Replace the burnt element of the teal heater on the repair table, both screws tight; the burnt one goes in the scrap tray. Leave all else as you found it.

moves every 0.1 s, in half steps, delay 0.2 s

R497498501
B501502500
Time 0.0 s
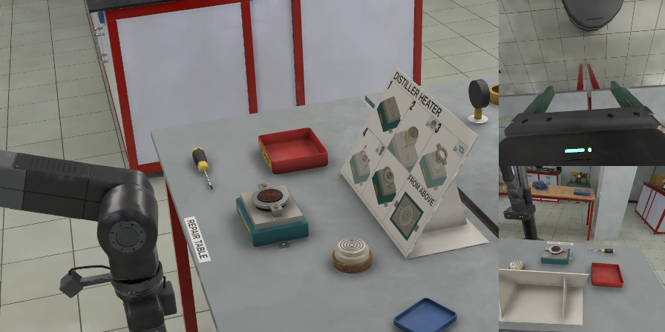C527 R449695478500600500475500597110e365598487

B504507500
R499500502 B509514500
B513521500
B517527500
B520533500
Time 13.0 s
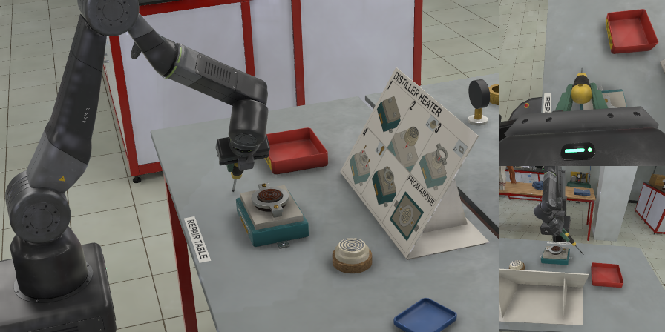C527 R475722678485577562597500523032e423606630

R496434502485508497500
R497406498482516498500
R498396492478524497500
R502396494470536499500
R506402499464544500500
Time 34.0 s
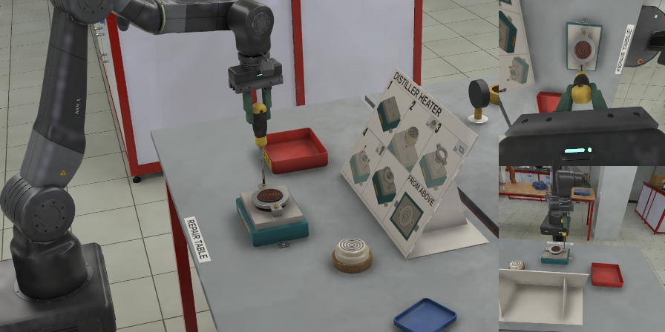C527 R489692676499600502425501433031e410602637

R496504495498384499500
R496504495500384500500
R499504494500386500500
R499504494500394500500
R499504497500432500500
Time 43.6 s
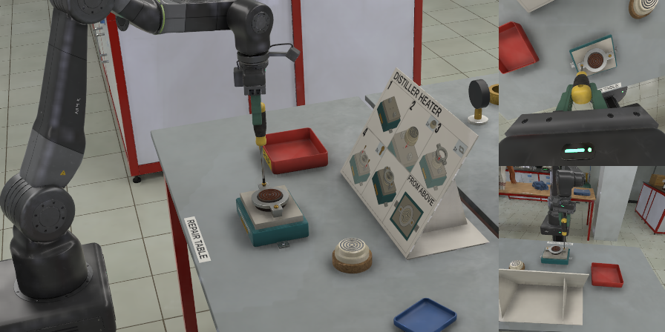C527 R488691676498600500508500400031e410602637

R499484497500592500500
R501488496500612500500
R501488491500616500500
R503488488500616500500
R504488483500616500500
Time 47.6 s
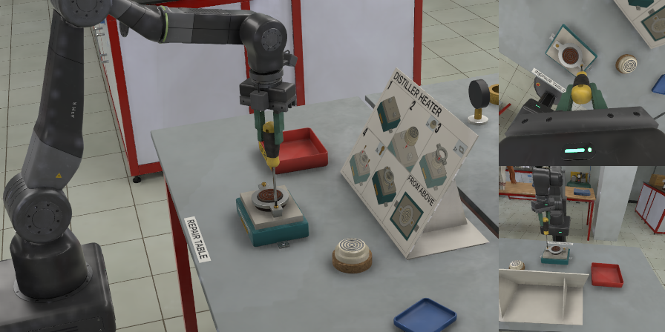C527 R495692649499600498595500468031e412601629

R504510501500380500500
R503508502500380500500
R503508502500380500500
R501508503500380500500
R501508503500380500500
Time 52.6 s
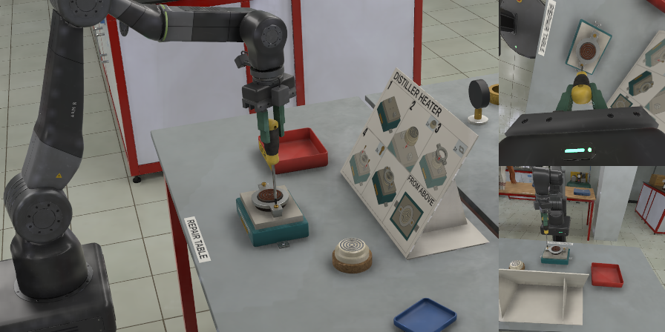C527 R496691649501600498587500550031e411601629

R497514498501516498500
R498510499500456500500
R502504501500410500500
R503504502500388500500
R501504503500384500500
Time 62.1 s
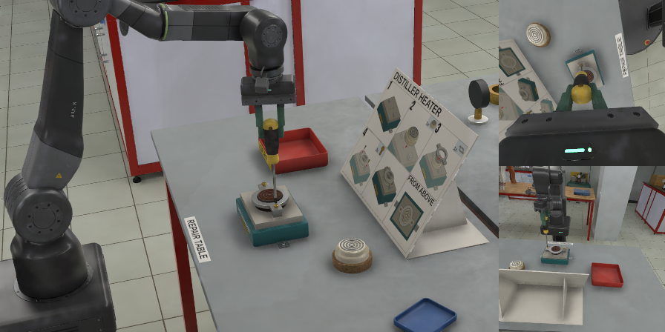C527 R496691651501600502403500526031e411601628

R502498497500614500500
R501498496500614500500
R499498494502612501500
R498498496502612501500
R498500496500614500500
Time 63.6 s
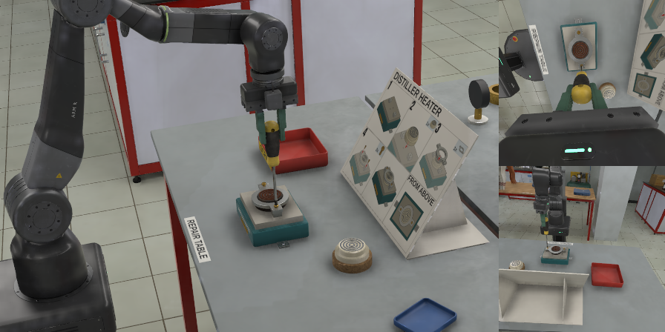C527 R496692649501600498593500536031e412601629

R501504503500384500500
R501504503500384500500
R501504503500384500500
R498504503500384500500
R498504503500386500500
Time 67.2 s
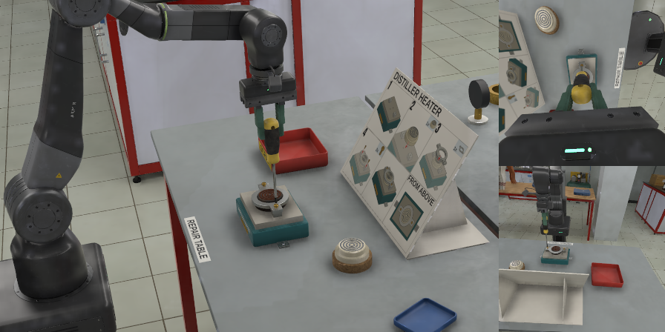C527 R496690651500600501400500505031e411601628

R501498498501614498500
R501498496502614501500
R501498496502614501500
R501498496500612500500
R498498496500612500500
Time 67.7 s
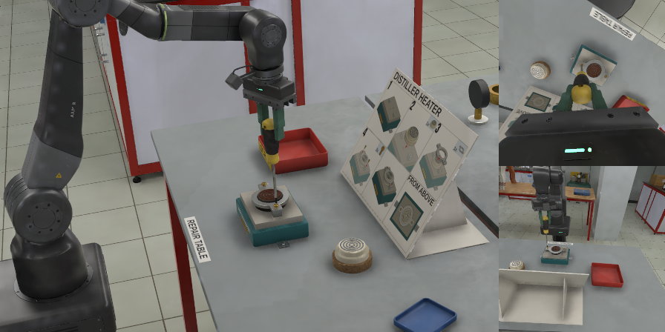C527 R497690650502600501447500585031e411601628

R498498496500614500500
R496498495500614500500
R496498495500612500500
R496498495501612498500
R495498497501614498500
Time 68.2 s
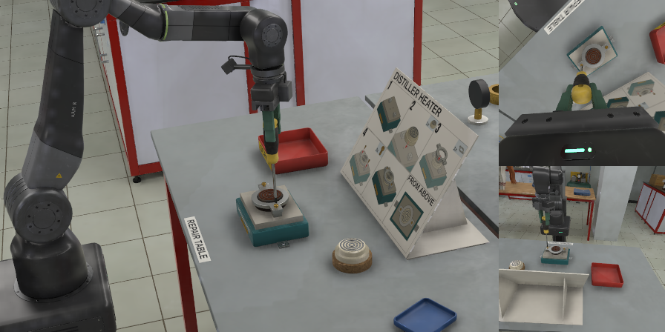C527 R497690650501600499549500587031e411601629

R495500497500606500500
R497508498500566500500
R498514499500516500500
R500510500500456500500
R502504501500410500500
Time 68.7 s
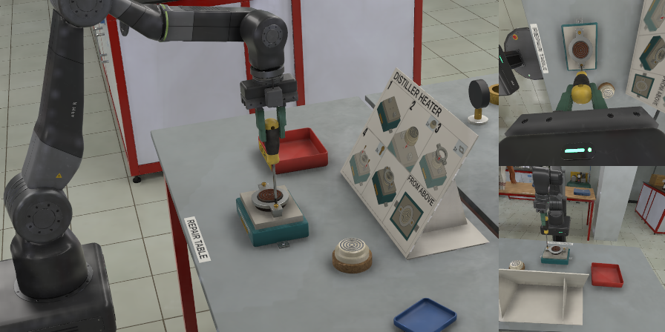C527 R496692649500600498597500523031e412601629

R501504503500390500500
R501504503500386500500
R501504503500384500500
R501504503500384500500
R498504503500384500500
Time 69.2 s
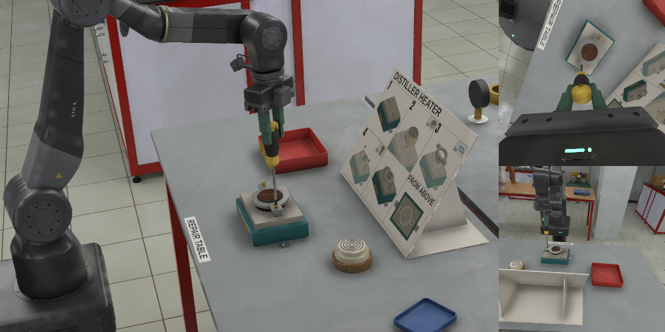C527 R497692650502600499545500589031e412601629

R498504503500384500500
R498504503500384500500
R496504502500386500500
R496504502500386500500
R494504501498384499500
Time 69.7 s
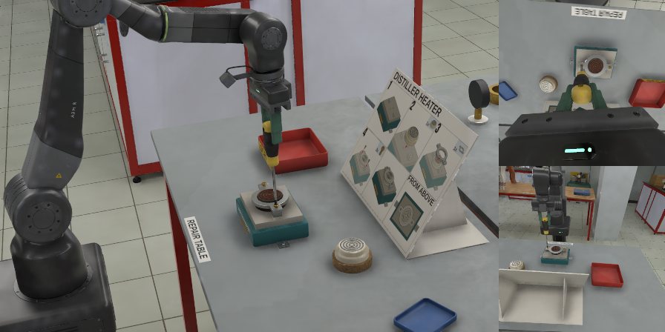C527 R496692651501600501435500576031e411601629

R494504501498384499500
R496504499500384500500
R496504499500384500500
R494504498500384500500
R495504497501384498500
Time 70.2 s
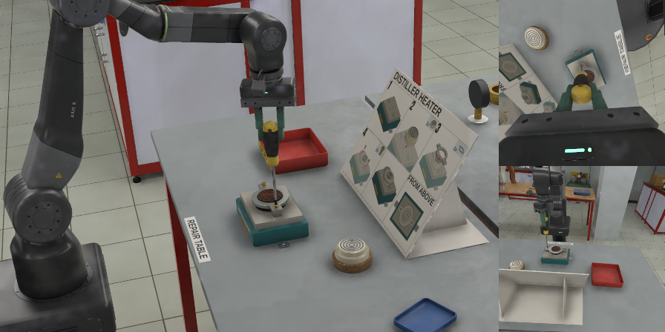C527 R496692651500600502401500490031e412601629

R495504497500386500500
R498504496500386500500
R498504496500384500500
R498504496501384498500
R498504496501392498500
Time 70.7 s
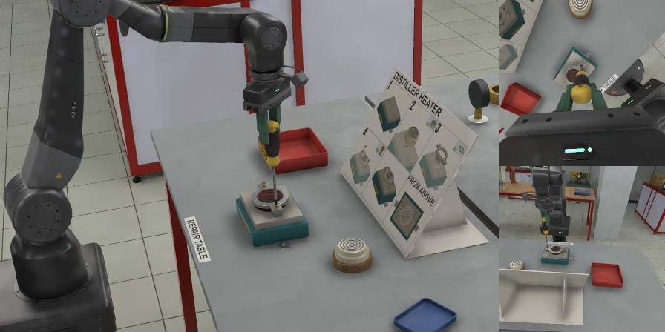C527 R495692650498600501461500408031e412601629

R499504497500432500500
hold
R498504499500494500500
hold
hold
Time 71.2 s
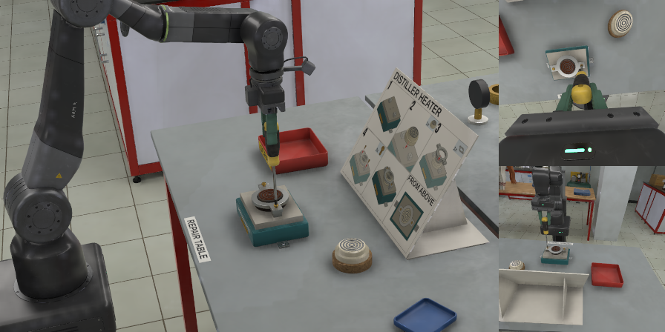C527 R495692650498600500522500403031e412601629

R498496499
R498488499500508500500
R499486502500550500500
R498492503500594500500
R498498503500614500500
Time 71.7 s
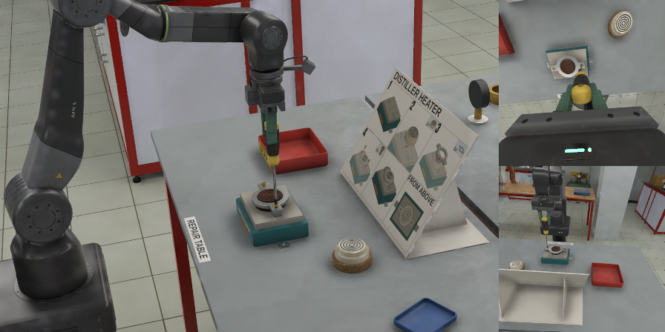C527 R495690650498600500515500401031e411601628

R498498503501618498500
R501498503500618500500
R502498501500618500500
R502500501500618500500
R500498500500618500500
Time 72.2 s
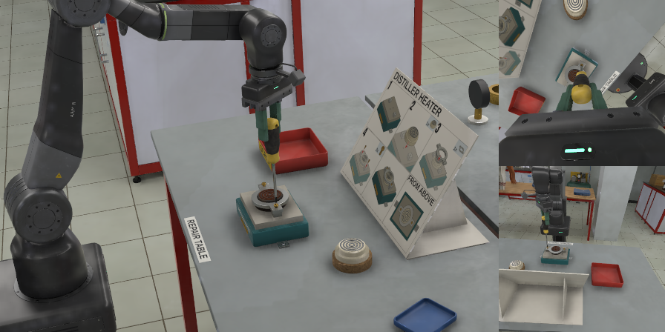C527 R495690651499600502420500439031e411601628

R503498499500620500500
R503498499500620500500
R501498498500618500500
R502498497500618500500
R501498496500618500500
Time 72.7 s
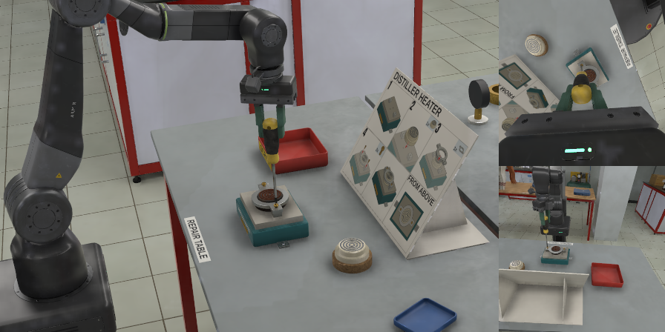C527 R496690651501600501411500546031e411601628

R501500496500610500500
R499508497501570498500
R498514499501518498500
R496510499500460500500
R496504502500416500500
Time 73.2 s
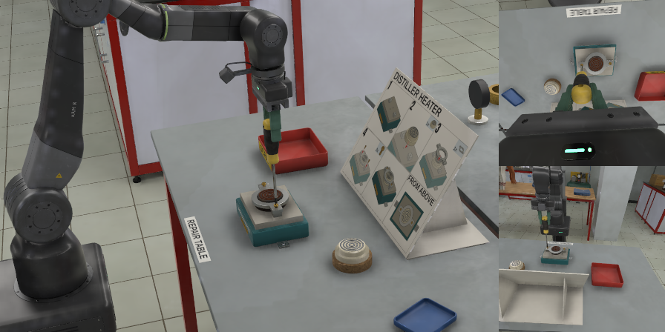C527 R497691650502600500477500597031e411601629

R496504502500396500500
R496504502500392500500
R494504501500392500500
R494504501498392499500
R496504499498392499500
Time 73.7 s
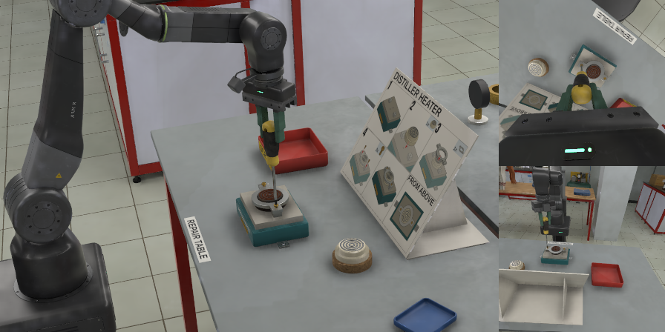C527 R496692651501600502413500550031e411601628

R496504499500394500500
R497504498500394500500
R495504497500392500500
R495504497498392499500
R495504497498392499500
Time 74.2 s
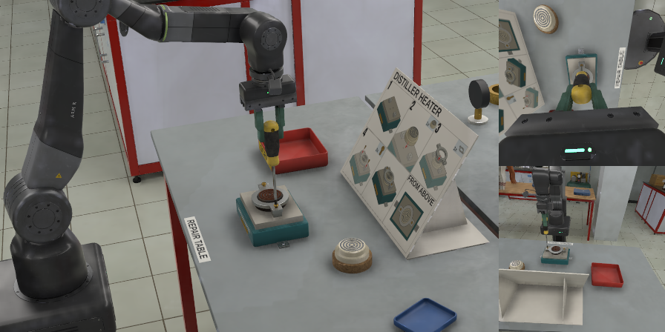C527 R495692651499600502411500455031e411601628

R498504496500392500500
R499504494500400500500
R499504497500436500500
hold
hold
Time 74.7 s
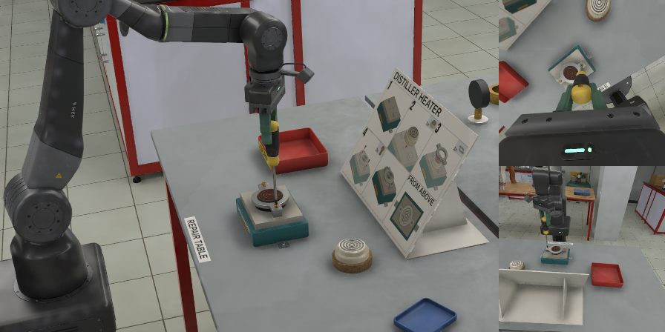C527 R495692650498600501484500401031e411601629

hold
R498492499
R498478499500502500500
R494466501501524503500
R487462505503550507500
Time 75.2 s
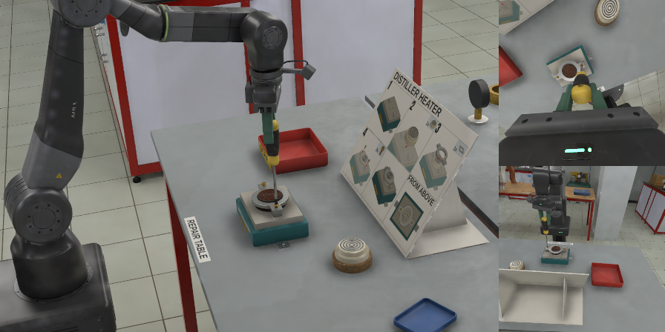C527 R495690650498600500487500401031e411601628

R478472511506572509500
R466488518508586510500
R459498521508592510500
R458502522509592508500
R460502523512592508500
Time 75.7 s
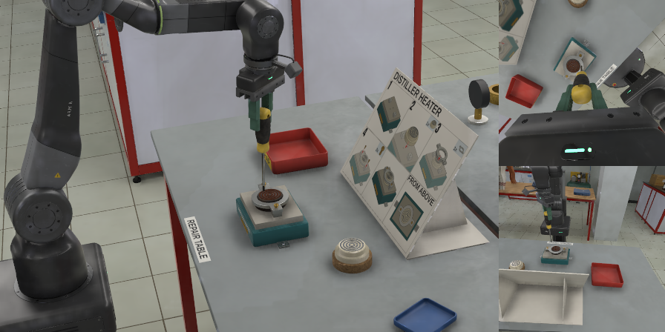C527 R488685654493599509427501431031e406599626

R461502522513594506500
R462502520513594502500
R464502521514592500500
R464504521513592499500
R466504521512592496500
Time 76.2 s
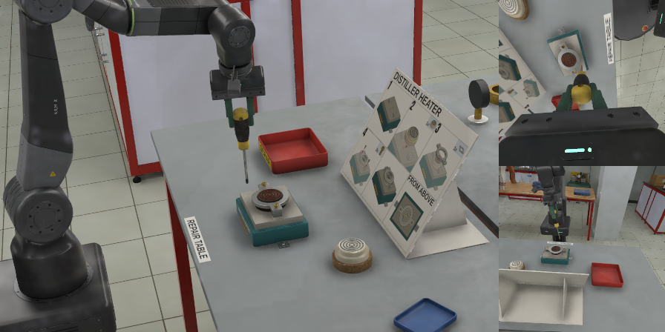C527 R478686660504597523401501512031e393595621

R468504522512590493500
R470506526512586493500
R474512538510580492500
R479518549507574493500
R483522554506570492500
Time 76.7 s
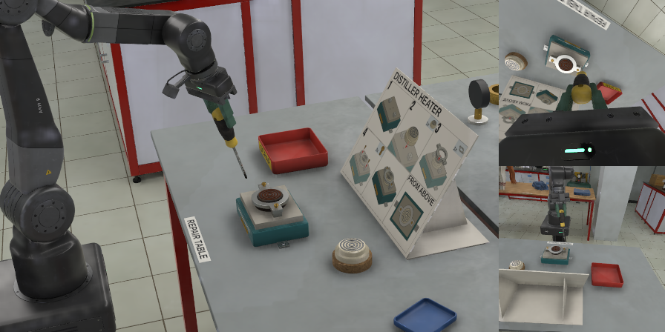C527 R470688667529594520442501581031e380594615

R484524559504568491500
R482526565504568491500
R480528571504570491500
R479532577502576489500
R477534583498584489500
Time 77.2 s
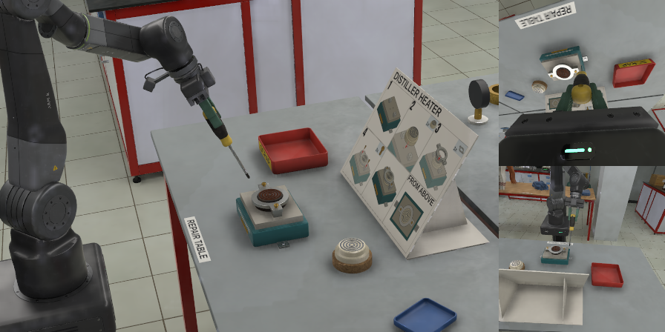C527 R464696687544590495510500599031e386595628

R473536588496590488500
R468538592495592489500
R466540593494592491500
R466540588491586492500
R472542576492570494500
